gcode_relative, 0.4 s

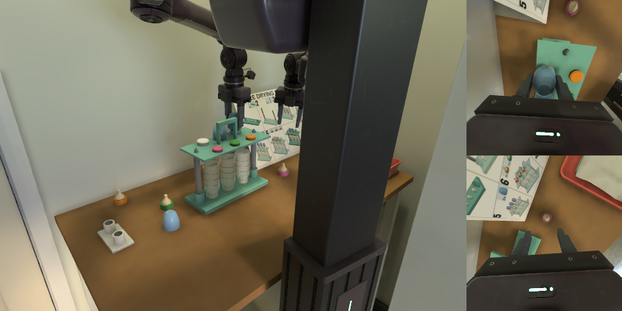R 389 -292 210, 13 -3 -99, -76 -64 -9, 53. L 437 -96 233, 0 0 -100, -97 -23 0, 45. Base. Camera -421 394 556, 79 -45 -41, -50 -87 -1

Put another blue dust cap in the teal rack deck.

T2 G91 G1 X-1.5 Y-0.4 Z-0.3 A0.0 B0.0 C0.0 S35.9
